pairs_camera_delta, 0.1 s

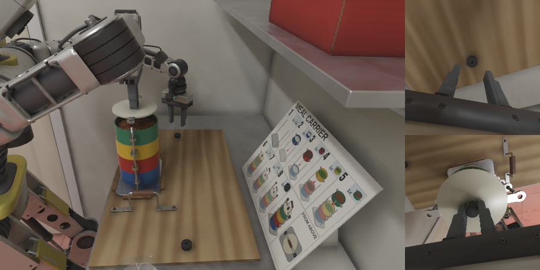R -191 -90 796, -3 87 50, 8 50 -86, 21. L -99 -54 1116, -5 87 49, -88 -27 39, 42. Base. Camera 599, 4 -87 -50

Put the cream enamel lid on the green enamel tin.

R: position x=+0 y=+4 z=+2 grip=-21 | L: position x=+0 y=+0 z=+0
